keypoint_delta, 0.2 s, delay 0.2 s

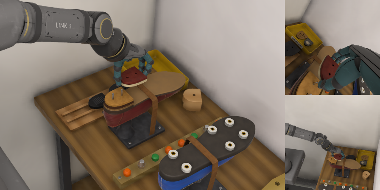R 19 718 847, 3 100 2, 80 -3 60, 53, tips 13 5 104, 18 71 106, 3 72 105. Base. Camera 914, 4 68 74, 100 -6 0

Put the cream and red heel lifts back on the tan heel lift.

R481503486509500511489502490t501522498i499486498m500493499 B500500500
